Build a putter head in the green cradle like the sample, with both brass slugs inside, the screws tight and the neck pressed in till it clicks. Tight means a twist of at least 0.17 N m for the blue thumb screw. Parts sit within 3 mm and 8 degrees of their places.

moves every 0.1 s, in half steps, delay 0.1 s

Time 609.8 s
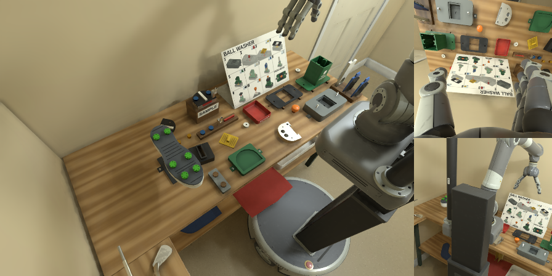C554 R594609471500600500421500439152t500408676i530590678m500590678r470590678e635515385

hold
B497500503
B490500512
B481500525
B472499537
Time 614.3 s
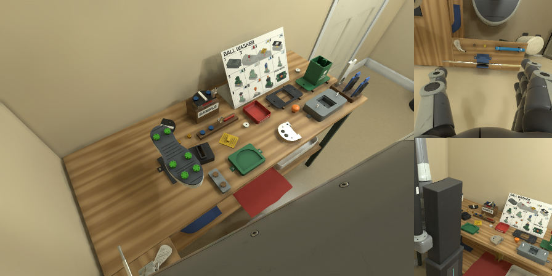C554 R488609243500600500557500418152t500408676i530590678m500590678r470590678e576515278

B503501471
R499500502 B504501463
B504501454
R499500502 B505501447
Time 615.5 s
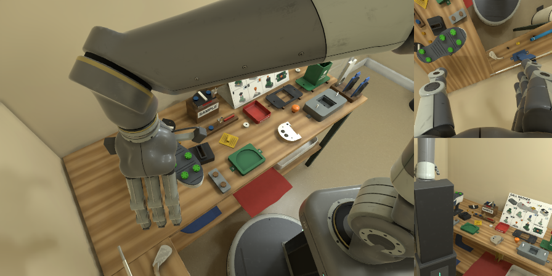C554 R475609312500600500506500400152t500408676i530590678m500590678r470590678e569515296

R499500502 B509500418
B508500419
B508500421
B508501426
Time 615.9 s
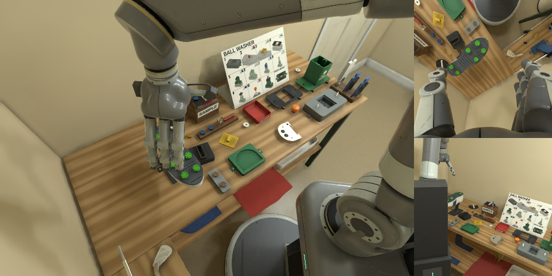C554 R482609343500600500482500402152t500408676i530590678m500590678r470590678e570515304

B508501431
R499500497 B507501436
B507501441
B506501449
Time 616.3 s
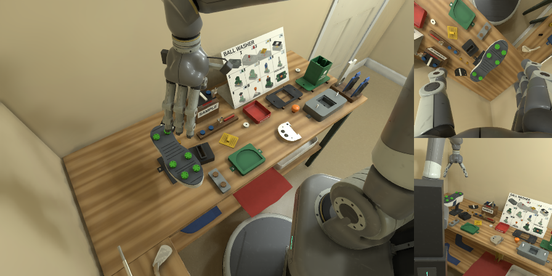C554 R492609365500600500463500407152t500408676i530590678m500590678r470590678e571515311

B505501456
B504501465
B503501475
R499500497 B502501484
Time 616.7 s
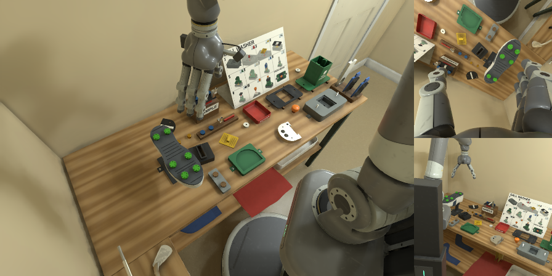C554 R500609377500600500453500412152t500408676i530590678m500590678r470590678e573515314

R498500496 B501501493
hold
hold
R511510505500502500500t500502500i500498500m500498500r500498500 B500500500
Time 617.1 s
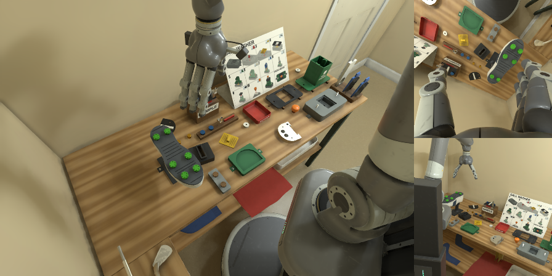C554 R501609378500600500452500412152t500408676i530590678m500590678r470590678e573515315

R527524510500504500500t500511500i500489500m500489500r500489500
R546540517500506500500t500512500i500488500m500488500r500488500
R562554522500510500500t500510499i500489499m500489499r500489499
R573568526500514500500t500508499i500490499m500490499r500490499
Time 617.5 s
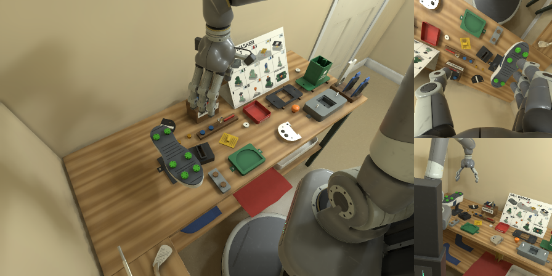C554 R511618381500600500447500415135t500419676i530577678m500577678r470577678e575515314

R583576530500514500500t500507500i500489500m500489500r500489500
R588580533500516500500t500506500i500488500m500488500r500488500
R588580533502518501500t500507500i500488500m500488500r500488500
R587578530502518501500t500508499i500488500m500488500r500488500
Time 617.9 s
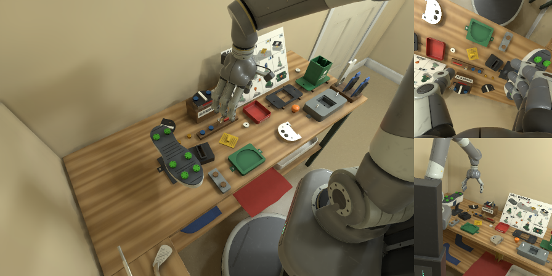C554 R529636388500600500437499422113t500427676i530563678m500563678r470563678e577516318

R588578529501518498500t500508499i500495500m500495500r500495500
R589578531501520498500t500509499i500496500m500496500r500496500
R588578533500520500500t500510500
R586578532502520501500t500501500i500497500m500497500r500497500
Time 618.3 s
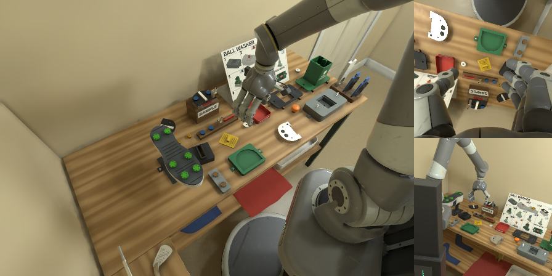C554 R549654395500600499426499433097t500437676i530557678m500557678r470557678e580519328

R587580530503520499500t500511501i500492500m500492500r500492500
R587580530501518498500t500504500i500499500m500499500r500499500
R586578532501518498500t500510500i500496500m500496500r500496500
R588578533503518499500t500500499i500503500m500503500r500503500
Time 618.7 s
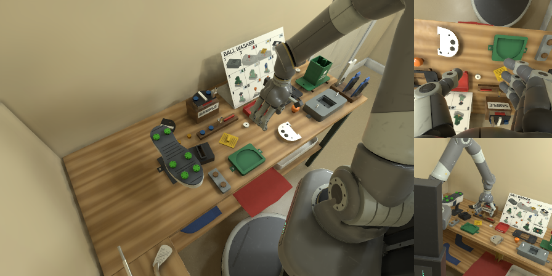C554 R569672402500600499417499445086t500443676i530553678m500553678r470553678e585526343

R588578533503518499500t500499500i500503500m500503500r500503500
R587578530503516499500
R584578531503516499500
R575568527501512498500
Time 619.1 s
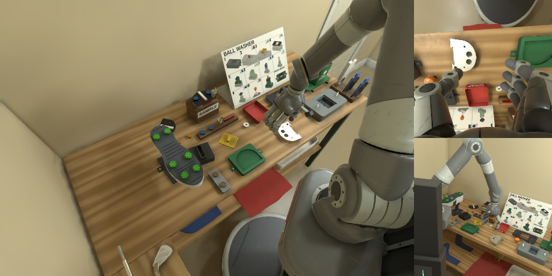C554 R588690409500600499410499456089t500443676i530555678m500555678r470555678e593537357

R562556524501510498500
R540544515
R519532507503502499500
R508514503
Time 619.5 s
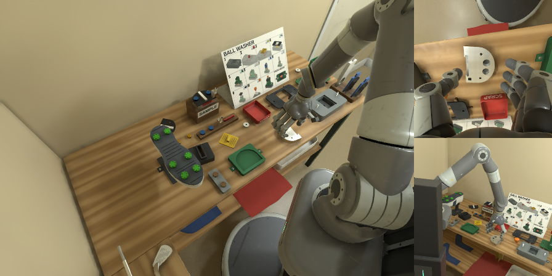C554 R598700413500600500408500460089t500443676i530555678m500555678r470555678e598545365

R502502501
hold
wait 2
R497506501
R496514502
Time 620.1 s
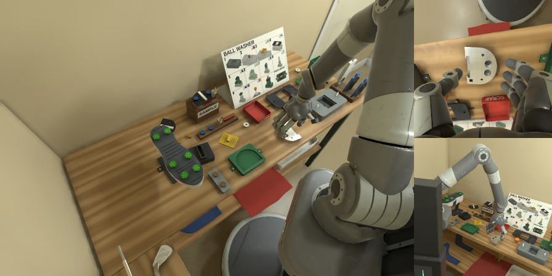C554 R598701413500600500408500460089t500443676i530555678m500555678r470555678e598545365

R498522503
R498528503500498500500
R499532502
R500530500
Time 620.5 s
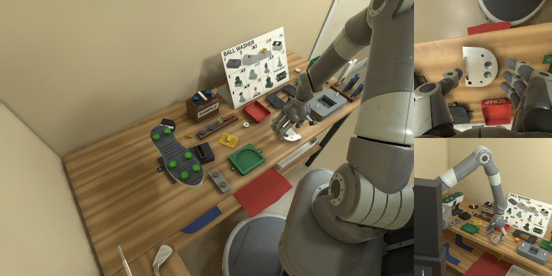C554 R597706413500600500408500460090t500443676i530555678m500555678r470555678e598550369

R498522499
R500512500
R500506500
hold
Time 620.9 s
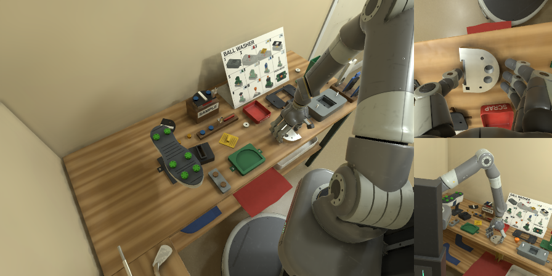C554 R597710413500600500409500460090t500443676i530555678m500555678r470555678e598552371

hold
hold
Rt500508500i500491500m500491500r500491500
Rt500512500i500488500m500488500r500488500
Rt500512500i500488500m500488500r500488500
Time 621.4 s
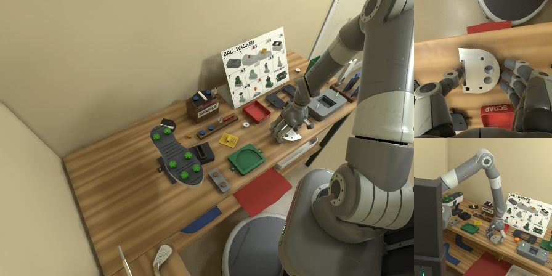C554 R597711413500600500409500460078t500448676i530549678m500549678r470549678e598552371

Rt500502500i500499500m500499500r500499500
Rt500510498i500496499m500495499r500496499
Rt500522496i500491499m500489499r500491499
Rt500529493i500486498m500484498r500486498
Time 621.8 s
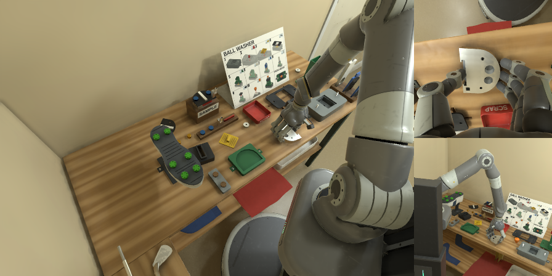C554 R597711413500600500409500460070t500454676i530542677m500547678r470542677e598552371

Rt500525494m500482497
R498490499t500526494i500486498m500478497r500488498
R498476499t500523495i500488498m500479497r500489498
R484466488500512500500t500520496i500489499m500481498r500491499
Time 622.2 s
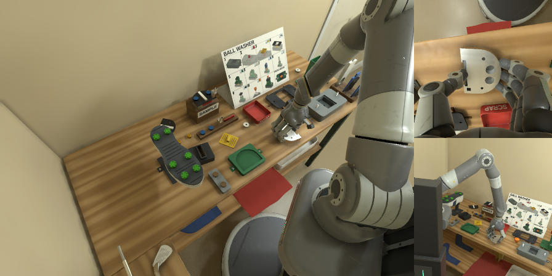C554 R597708413500600500409500460068t500455675i530541678m500547678r470540677e598550370

R457464471500534500500t500519497i500490499m500482498r500492499
R430470457500554500500t500518497i500491499m500483498r500493499
R415478447500570500500t500517497i500492499
R413482444500580500500m500484498r500494499
